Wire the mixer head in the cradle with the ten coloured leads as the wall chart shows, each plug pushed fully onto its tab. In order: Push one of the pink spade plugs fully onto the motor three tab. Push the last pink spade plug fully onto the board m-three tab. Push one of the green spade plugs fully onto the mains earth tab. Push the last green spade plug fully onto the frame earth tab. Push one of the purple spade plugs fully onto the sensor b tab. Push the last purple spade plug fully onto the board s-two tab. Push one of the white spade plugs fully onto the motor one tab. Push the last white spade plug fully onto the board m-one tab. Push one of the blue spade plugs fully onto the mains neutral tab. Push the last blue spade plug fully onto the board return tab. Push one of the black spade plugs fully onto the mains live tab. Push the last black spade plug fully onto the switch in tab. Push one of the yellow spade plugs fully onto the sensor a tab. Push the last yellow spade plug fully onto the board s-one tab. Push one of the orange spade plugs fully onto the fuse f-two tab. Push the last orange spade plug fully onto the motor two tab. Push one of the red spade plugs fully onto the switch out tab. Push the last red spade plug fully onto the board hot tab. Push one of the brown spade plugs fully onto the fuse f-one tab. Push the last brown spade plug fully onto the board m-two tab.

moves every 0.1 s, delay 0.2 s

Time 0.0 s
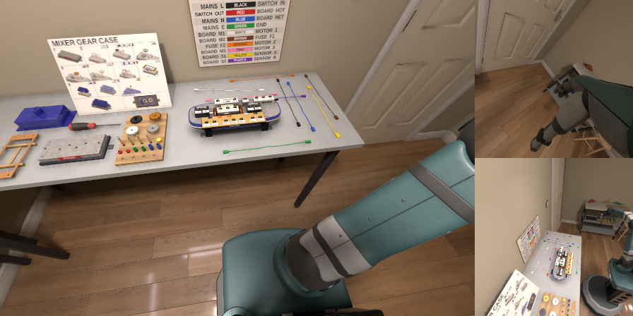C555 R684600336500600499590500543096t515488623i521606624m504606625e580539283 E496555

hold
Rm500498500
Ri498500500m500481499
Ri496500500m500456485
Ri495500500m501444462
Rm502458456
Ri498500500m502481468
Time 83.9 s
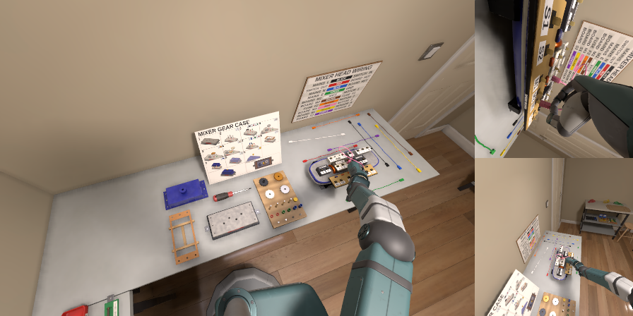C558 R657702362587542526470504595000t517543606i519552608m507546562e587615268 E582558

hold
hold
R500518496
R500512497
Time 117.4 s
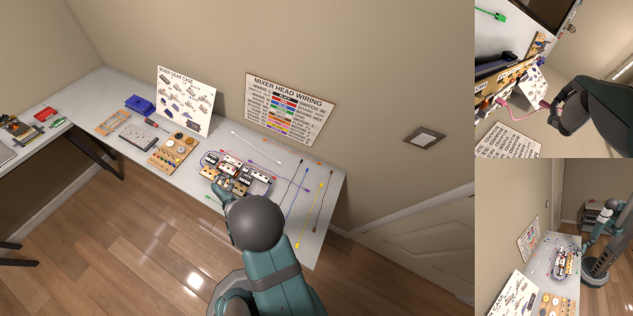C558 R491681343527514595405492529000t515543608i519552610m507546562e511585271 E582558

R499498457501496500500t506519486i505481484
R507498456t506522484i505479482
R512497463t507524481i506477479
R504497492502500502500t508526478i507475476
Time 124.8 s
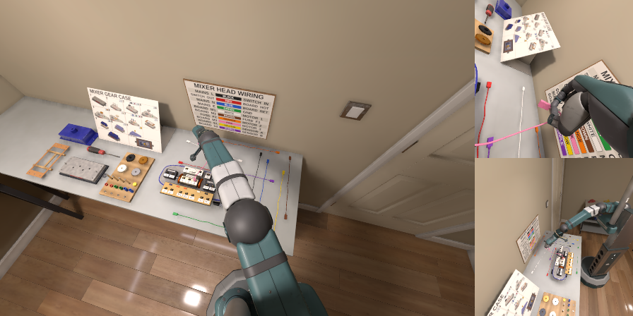C558 R465678387506596528447479582000t515543608i519552610m507546562e509599274 E582558

R545500479502503498500t505516488i504483486
R545500477503502496500
R543500476505500495500t506519486i505481484
R537500476506498494500t506521484i505479482
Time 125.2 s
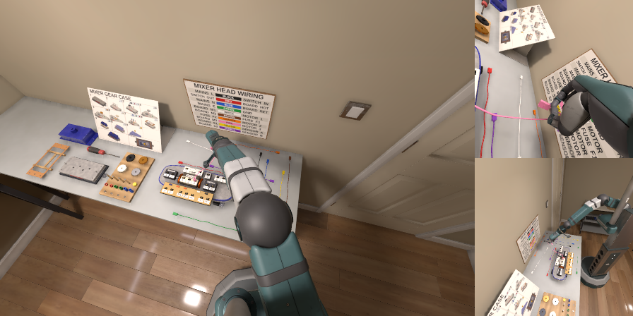C558 R481678379508595530451478584000t515543608i519552610m507546562e516583272 E582558

R532501478507497493500t507524481i506477479
R526501481506497493500t508526478i507475476
R521501485505498494500
R516500489504498495500t507522482i506478480m500500499
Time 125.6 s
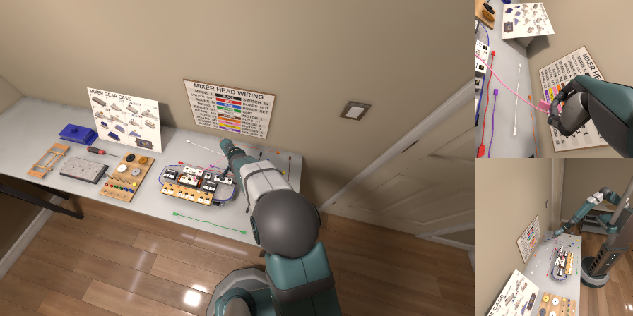C558 R497678370516591539447475581000t515543608i519552610m507546562e522573269 E582558

R511501492503499496500t506519486i505481484m500500498
R506500496t505515490i504484488m500500499
hold
R501500500m500500501
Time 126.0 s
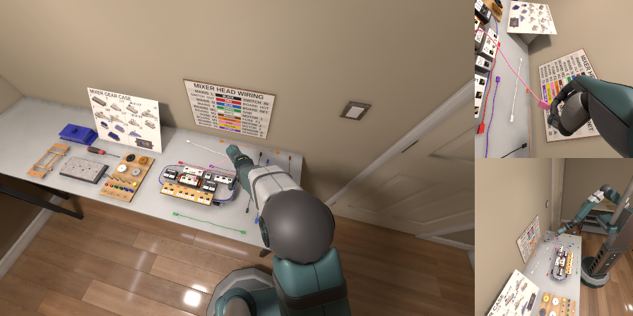C558 R504678365521587545443473578000t515543608i519552610m507546561e524569267 E582558

hold
Rm500500501
B500500505
B500500519
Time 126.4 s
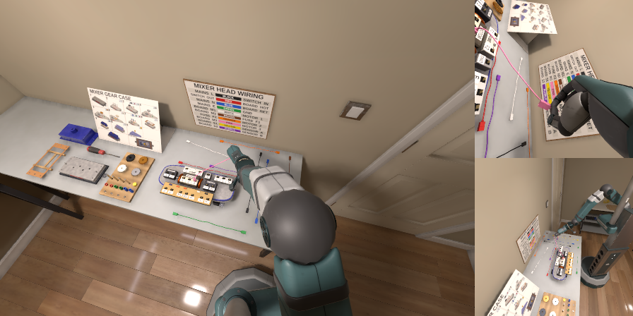C558 R505678364521587545443473578000t515543608i519552610m507546561e524569267 E582558

R499500499 B500500537
R498500499 B500500553
R498499499 B500500560
R499499500 B500500559
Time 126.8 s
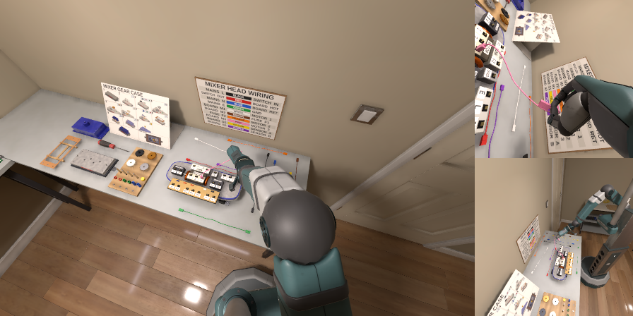C558 R504678364521587545443473578000t515543608i519552610m507546562e525569267 E582558

B500500549
R501500500 B500500532
hold
R502500500
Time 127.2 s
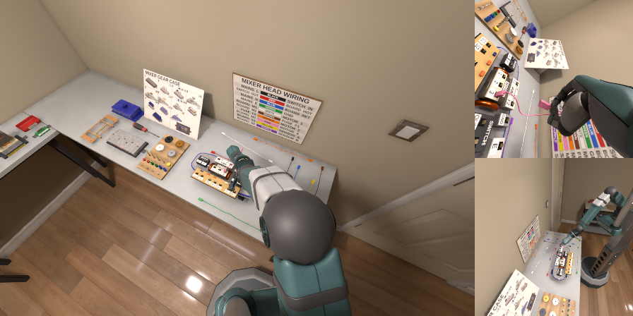C558 R504678364521587545443473578000t515543608i519552610m507546562e525569267 E582558

hold
hold
hold
hold
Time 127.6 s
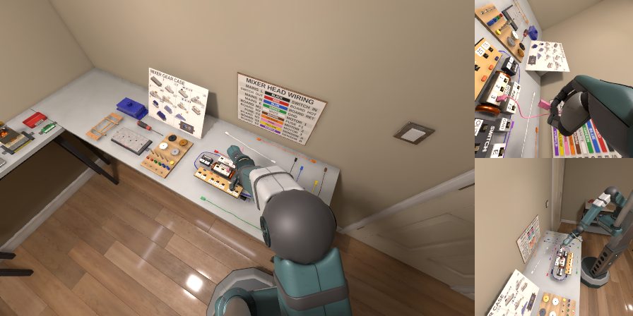C558 R505678364521587545443473578000t515543608i519552610m507546562e524569267 E582558

hold
R502500492504498497500
R504501484508495494500
R506501474512493490500
R508502467516491486500
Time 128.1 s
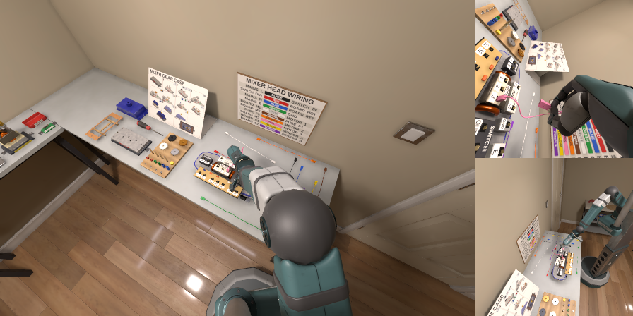C558 R505678363522585547442473577000t515543608i519552610m507546562e524569267 E582558

R506503464519490483500t505516489i504483487
R503504463521490482500t506519486i505481484
R496505467521490481500t506521484i505479482m500500501
R488505471522490481500t507524481i506477479
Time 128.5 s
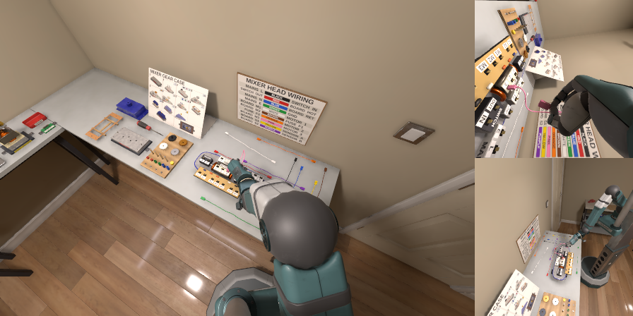C558 R508678351529568568427470562000t515543608i519552610m507546562e523568266 E582558

R480506478522490481500t508526478i507475476
R474507484521491482500t508528476i507473474
R470507495518492486500
R468506506515494490500t508526477i507474475
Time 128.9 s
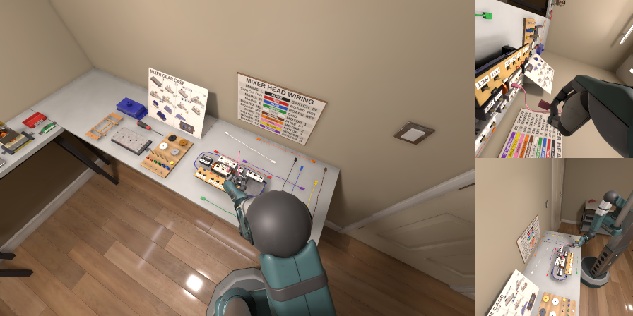C558 R503679340531534589412476541000t515543608i519552610m507546563e518577270 E582558

R473505513509496494500t507524480i506476478
R479504515504497497500t506521484i505479482m500500499
R485502513t507522482i506478480
R490502510500499500500t506519486i505480484
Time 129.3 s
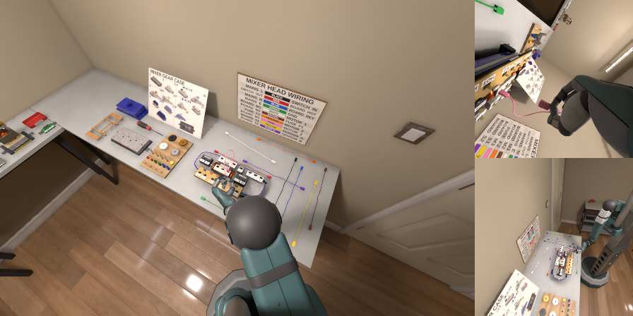C558 R490681342526509596405484527000t515543608i519552610m507546563e509589272 E582558

R494501505t505516489i504484487
Rt505515490i504484488
hold
hold
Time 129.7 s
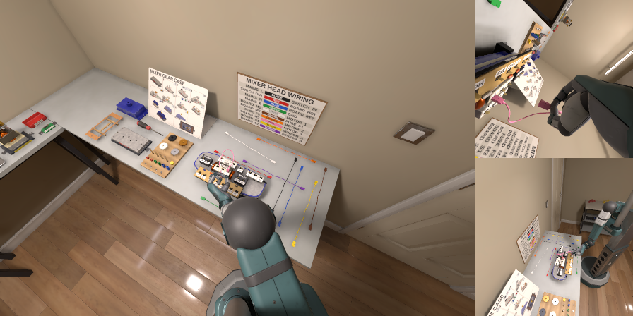C558 R487681346525508597405484526000t515543608i519552610m507546562e509591272 E582558

Rm500500501
R502499496498500501500
R506498490495500504500
R511496482490501508500
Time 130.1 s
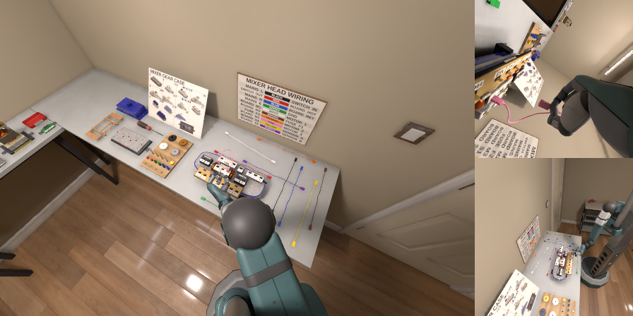C558 R487681346525509597405484526000t515543608i519552610m507545562e508591272 E582558

R516495475486502511500
R520494470484503513500t505516489i504483487
R522494466482505514500t506519486i505481484
R521494468482505514500t506521484i505479482
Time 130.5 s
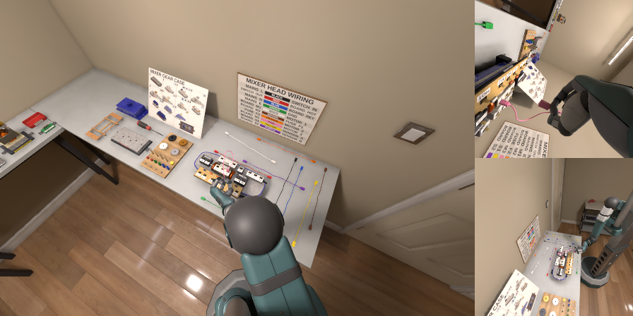C558 R492680337524527593408476531000t515543608i519552610m507545563e510583270 E582558

R519494471484506513500t507524481i506477479
R517495476487506511500t508526478i507475476
R515497481490505509500t508528476i507473474
R511498485492504507500t508526477i507474475
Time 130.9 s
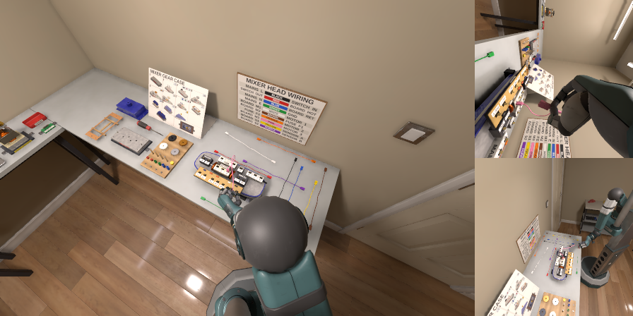C558 R500679323523553581416468545000t515543608i519552610m507545563e515570265 E582558

R508498489494503505500t507523481i506477479m500500499
R505499493496502503500t506520485i505480483m500501498
Rt505516489i504483487
R501500500t505515490i504484488m500500499
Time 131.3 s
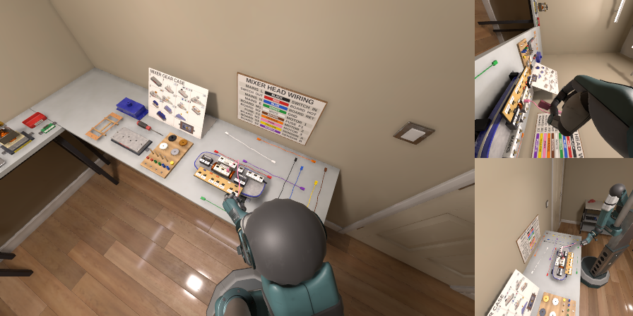C558 R504678317522564574422466553000t515543608i519552610m507546562e518564262 E582558

Rm500499501
hold
hold
B497500495
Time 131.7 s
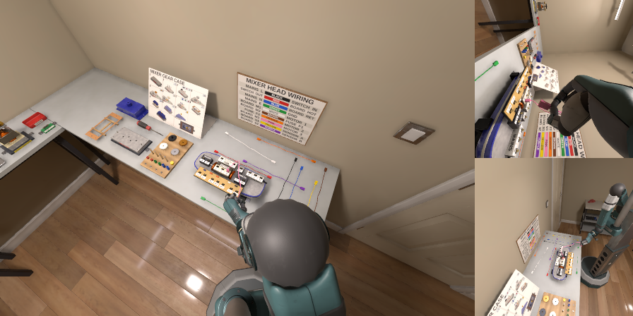C558 R504678317522565573423466554000t515543608i519552610m507546561e518563261 E582558

B490500485
Rm500500501 B482500473
B474501462
R500500500 B467501452
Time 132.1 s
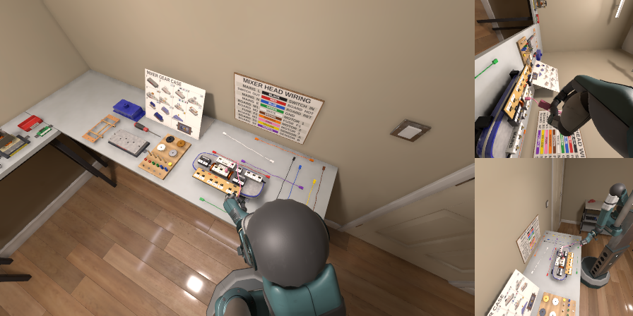C558 R504678317522565573423466553000t515543608i519552610m507545562e518563261 E582558

B461502444
R500500500500500500500 B456502436
B452503429
R501500500 B449503425
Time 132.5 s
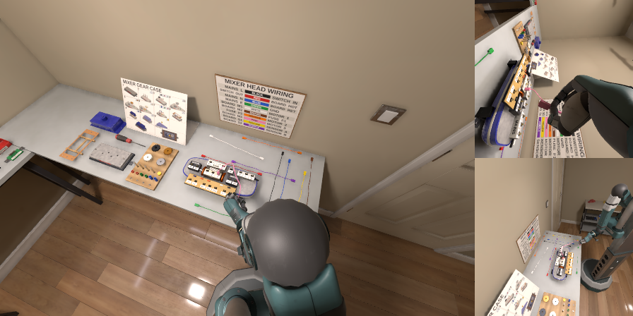C558 R504678317522565573423466554000t515543608i519552610m507545563e519563262 E582558

R501500500 B448504422
B447504420
B447504421
B449504426
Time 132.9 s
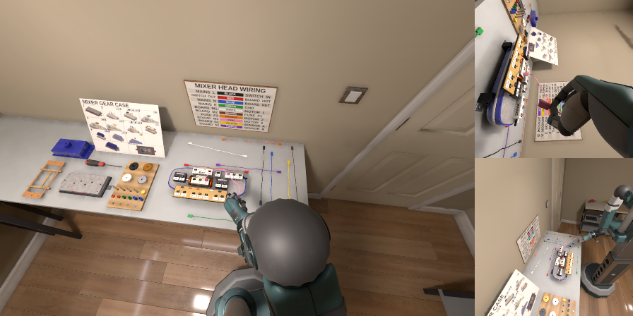C558 R505678317522565573423466554000t515543608i519552610m507545563e519563262 E582558

B452504429
B457503436
B462503444
B468502453
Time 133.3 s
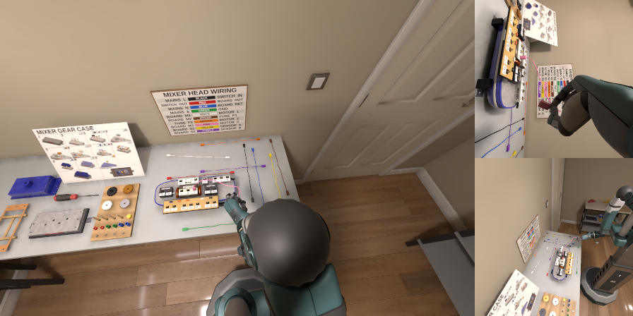C558 R505678317522565573423466554000t515543608i519552610m507545563e519563261 E582558

B474502463
R500500500 B481501474
B489501485
R500499500 B495501494
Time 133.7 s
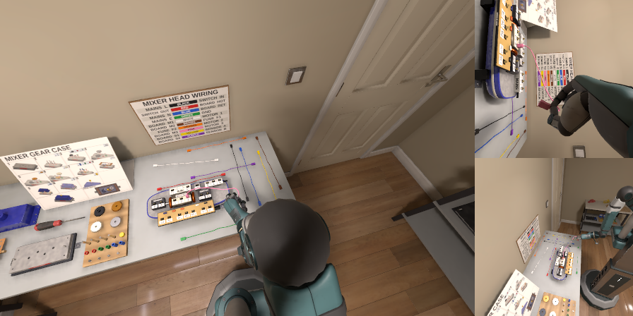C558 R505678317522565573423466554000t515543608i519552610m507545563e519563261 E582558

B493501496
B484501494
B473501493
R497500499 B463501494
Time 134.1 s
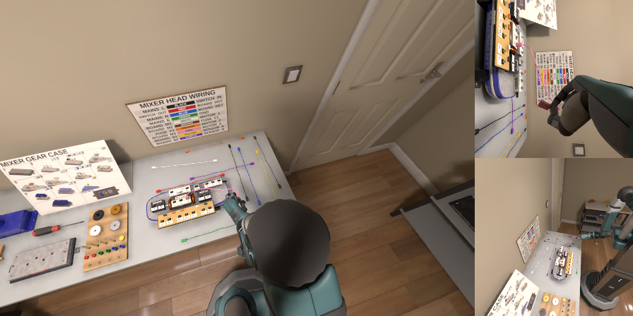C558 R504678317522565573423466554000t515543608i519552610m507545563e518563261 E582558

B455501494
B448501492
B441501491
B436500490
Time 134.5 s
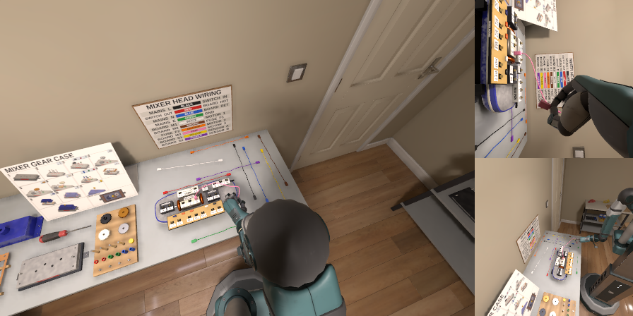C558 R504678317522565573423466553000t515543608i519552610m507545563e518563261 E582558

B433500489
B431500486
B431501485
B432501485
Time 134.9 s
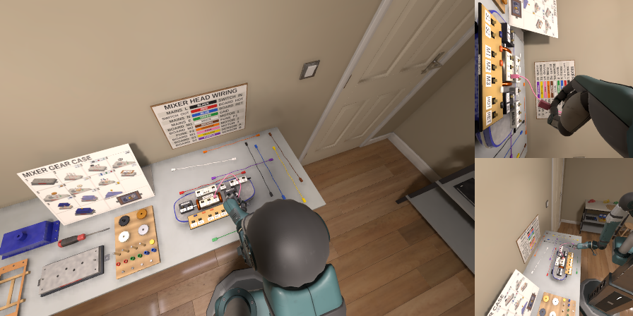C558 R504678317522565573423466553000t515543608i519552610m507545563e522563262 E582558

B435500486
B438500488
B444500487
B451500488
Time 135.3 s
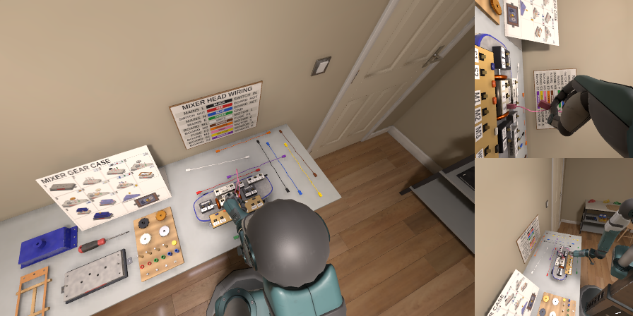C558 R504678317522565573423466554000t515543608i519552610m507545563e519563261 E582558

B459500490
B468500492
B478500494
B488500497
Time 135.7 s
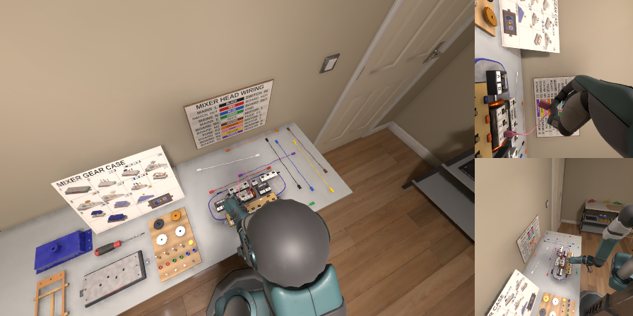C558 R504678317522565573423466554000t515543608i519552610m507545563e520563261 E582558

hold
hold
hold
hold
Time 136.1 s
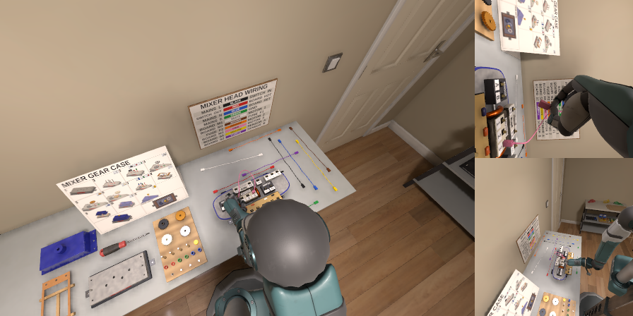C558 R504678317522565573423466554000t515543608i519552610m507545563e518563261 E582558

hold
hold
hold
hold
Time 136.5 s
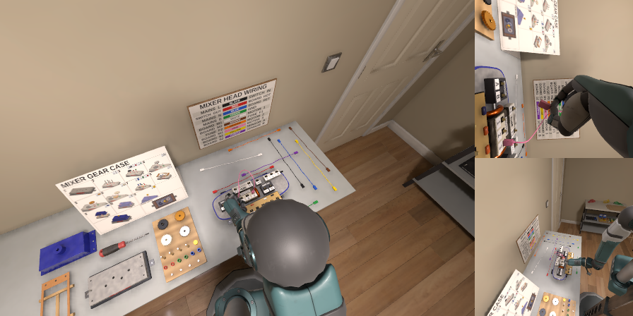C558 R504678317522565573423466554000t515543608i519552610m507545563e518563261 E582558

R501500500
R507500499504500497500
R514501499508500494500
R521502501512501491500
R526502503515502488500
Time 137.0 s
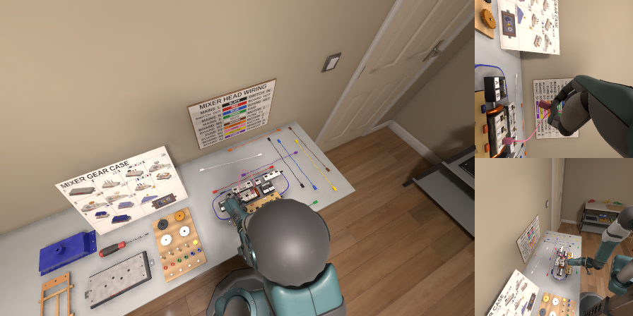C558 R505678317523563574422466553000t515543608i519552610m507545563e519564262 E582558

R530503507517503485500t505516489i504483487
R531503510518504484500t505515490i504484488
R530504510517505485500
R528504507514505486500t505518487i504482485
